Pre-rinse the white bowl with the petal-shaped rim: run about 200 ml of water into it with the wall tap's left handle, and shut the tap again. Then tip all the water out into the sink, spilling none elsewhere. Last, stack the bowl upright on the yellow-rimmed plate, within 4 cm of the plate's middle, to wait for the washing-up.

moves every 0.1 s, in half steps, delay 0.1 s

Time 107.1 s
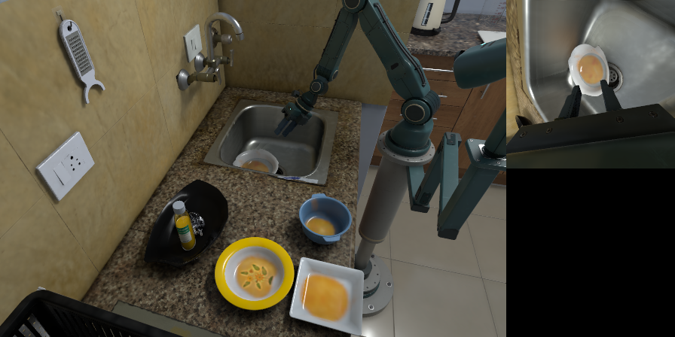C544 R523693497442580486569557545037

R512586508475498495500
R489572494485500497500
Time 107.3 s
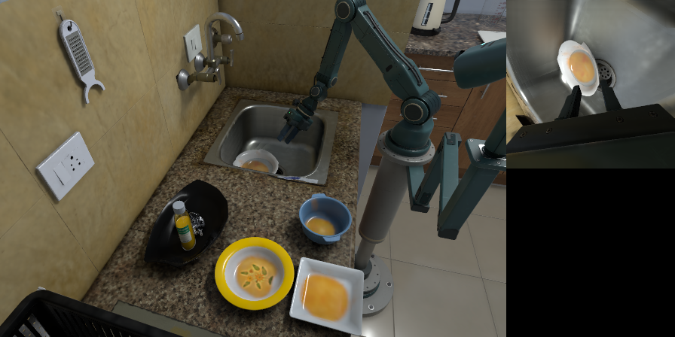C544 R526703499444579475569561538037

R477550488
R482532489
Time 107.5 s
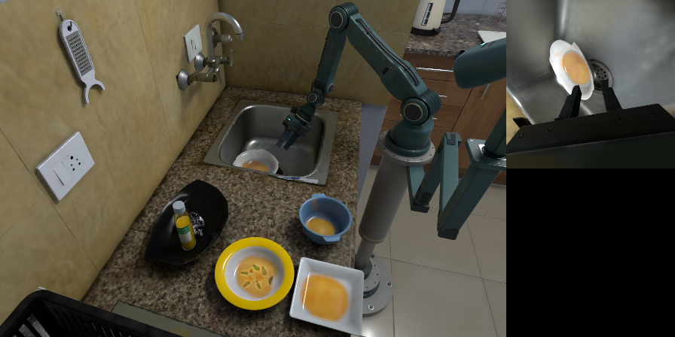C544 R524710498445578472570562536037

R489516494
hold
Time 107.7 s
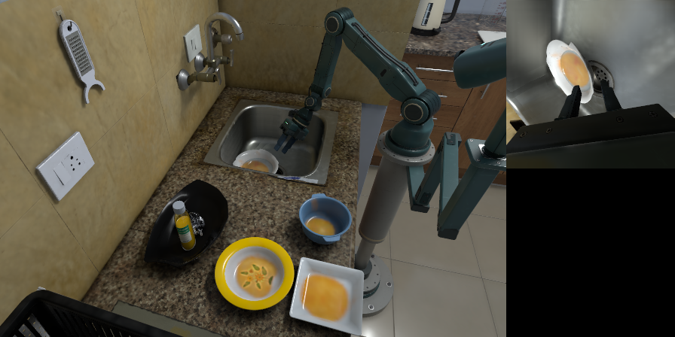C544 R522712497445578472570562536037

hold
hold
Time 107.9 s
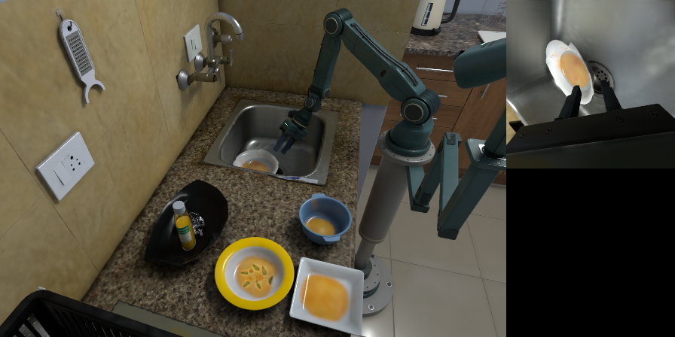C544 R522713497445578472570562536037

R493512497
R484524491
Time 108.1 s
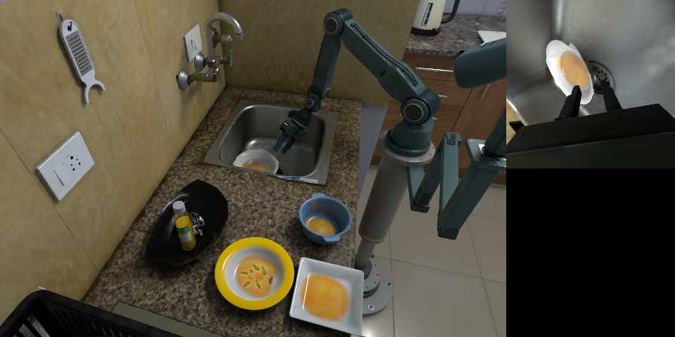C544 R522713497445579472570562536037

R477536486
R474538485
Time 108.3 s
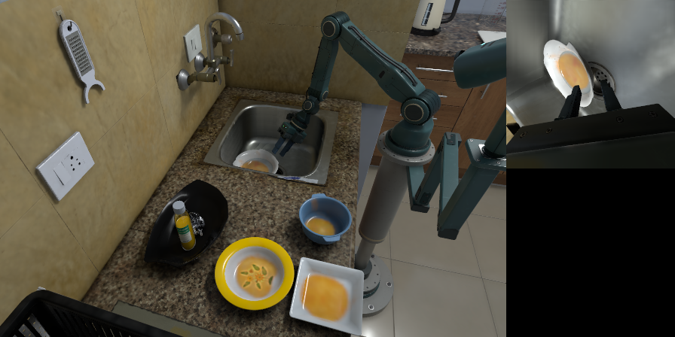C544 R519716496445579472570562536037

R477536488
R482530489
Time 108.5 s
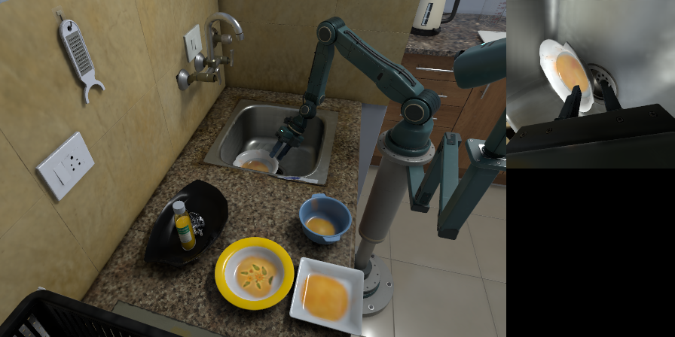C544 R517720494445579472570562536037

R489516494
R495506497
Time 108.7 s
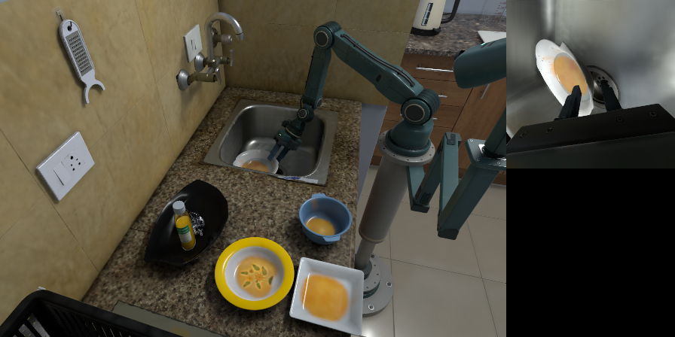C544 R515723494445579472570562536037

hold
R500500502500500500463
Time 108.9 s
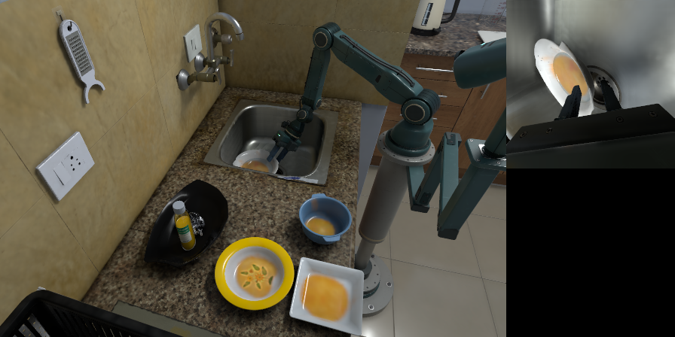C544 R515723493445579472570562536037

hold
hold
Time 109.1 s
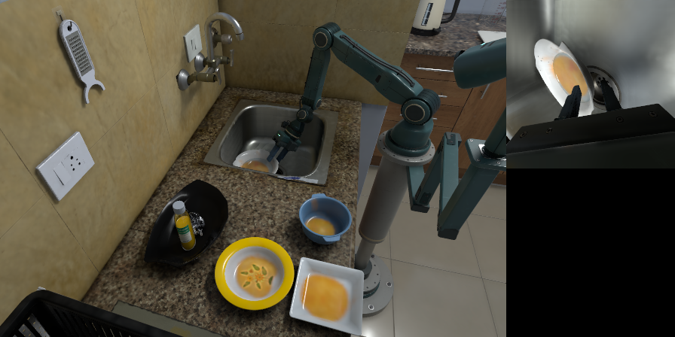C544 R515723494445579472570562536037

hold
hold
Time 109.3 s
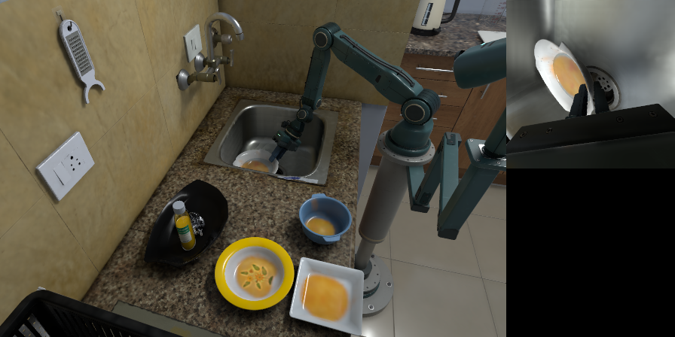C544 R515723494445578472570562536005

hold
hold
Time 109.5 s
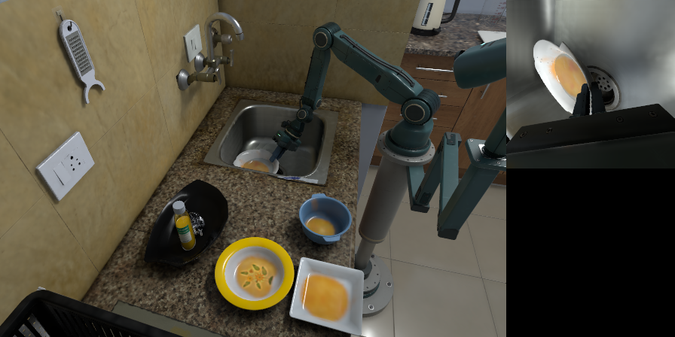C544 R515723494445579472570562536005

hold
hold
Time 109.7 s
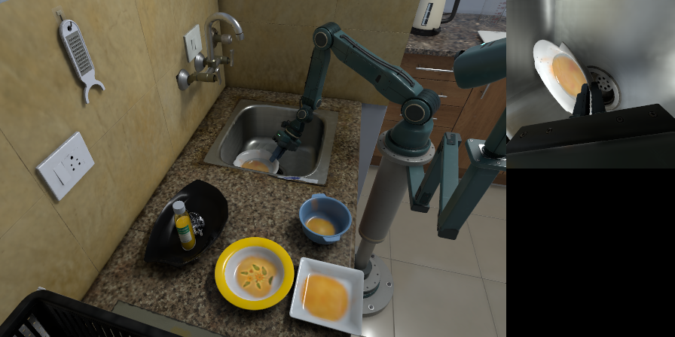C544 R515723494445579472570562536005

hold
R502482500
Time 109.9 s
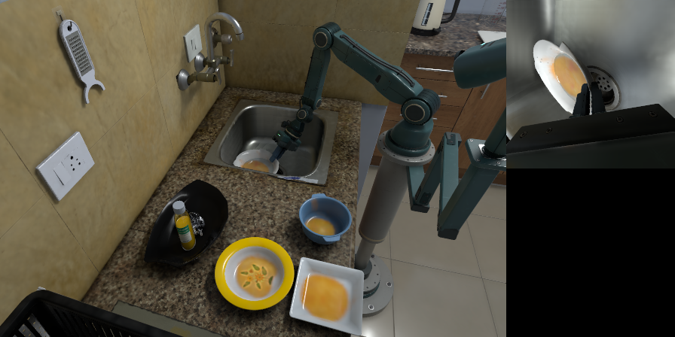C544 R515723494445579472570562536005

R504462501504500497500
R510442510510500490500
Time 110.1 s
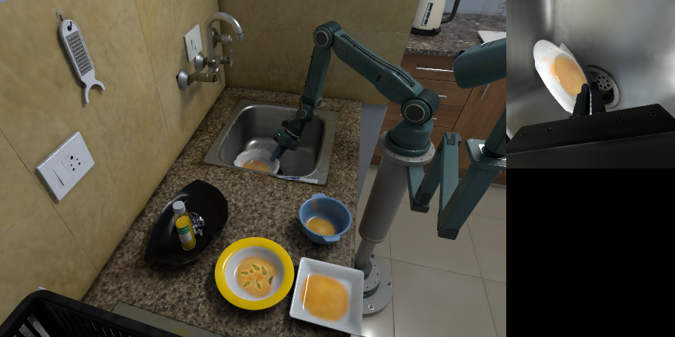C544 R515721494445579472571561536005

R522434518517500482500
R529434523522498479500
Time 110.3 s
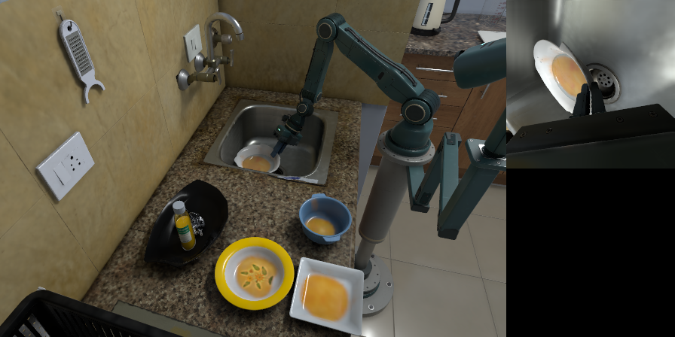C544 R517715495450583476574556539005

R531440522526498476500
R528446519527500474500
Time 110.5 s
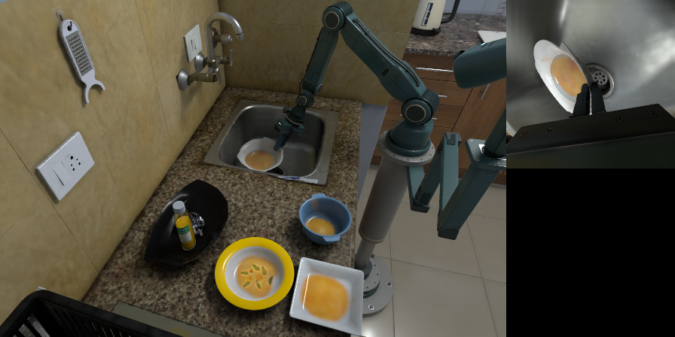C544 R520708497457589483577546544005

R526448517527500474500
R524450516527500474500
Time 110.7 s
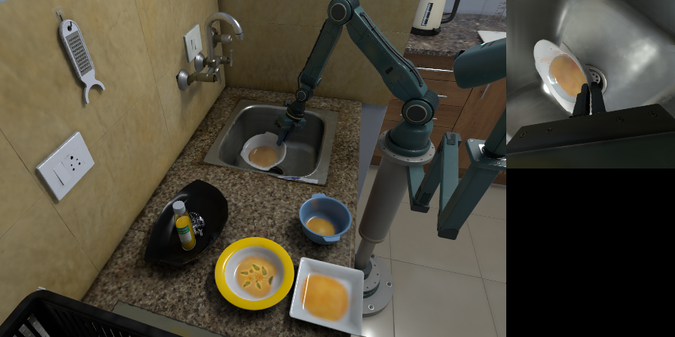C544 R523703499466594493582533548005

R521452514527500474500
R519454513528500476500
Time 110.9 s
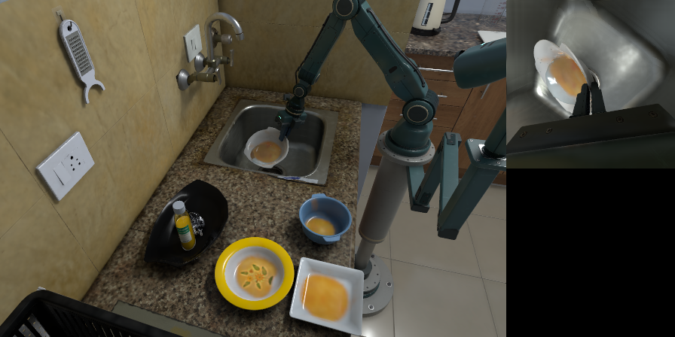C544 R526698501476597502584520550005

R516456511526500476500
R516458507525500474500
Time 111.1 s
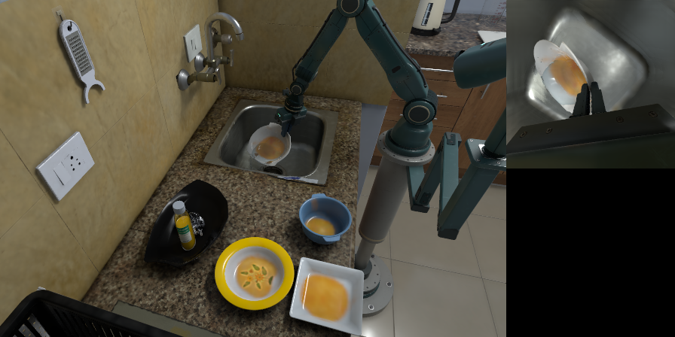C544 R528694502484598512585507552005

R513460505527500474500
R511462502527498474500
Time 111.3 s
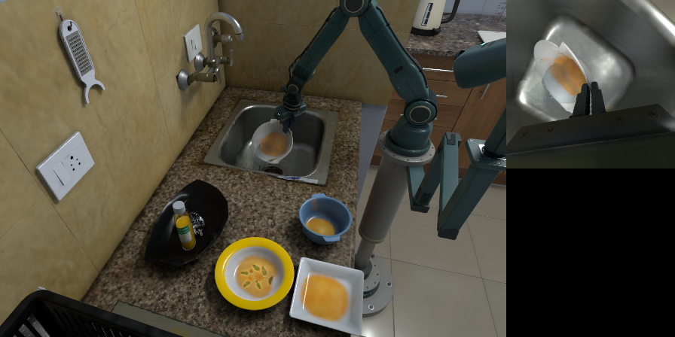C544 R529690503494598521585494552005

R508464500527500474500
R506468499527500474500
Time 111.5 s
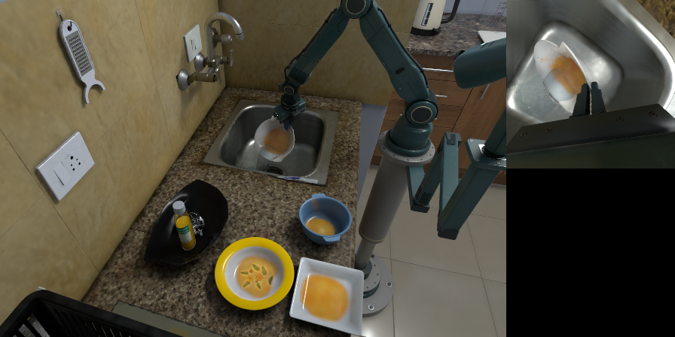C544 R530686503503595530584481551005

R503470495527500474500
R498474492527500474500
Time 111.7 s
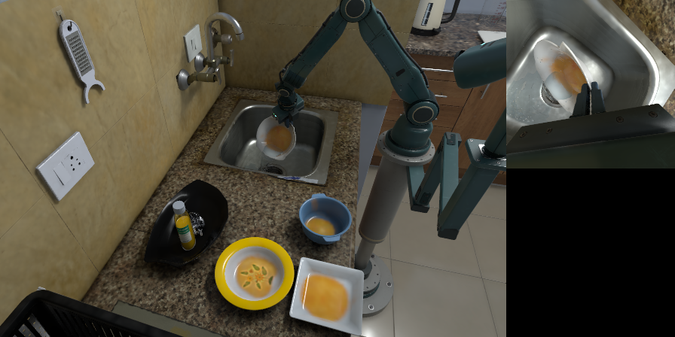C544 R531683503512591540582468548005

R493476487527500474500
R486480482527500474500
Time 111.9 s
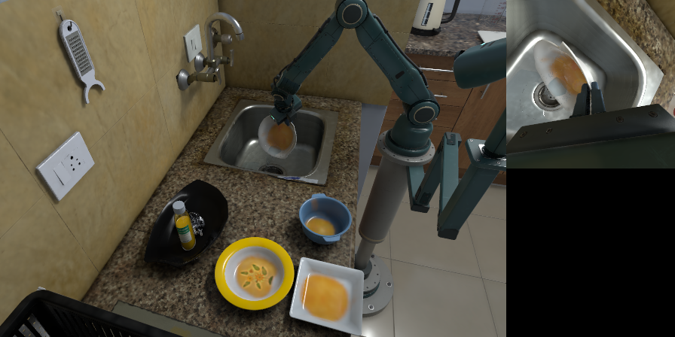C544 R531680502520585548578456544005

R481482477527500474500
R476484472525500474500
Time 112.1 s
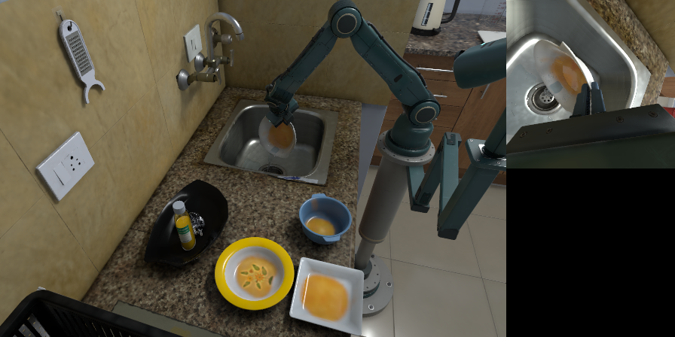C544 R529678500528578556574445540005

R472486471524498477500
R477492476519498482500
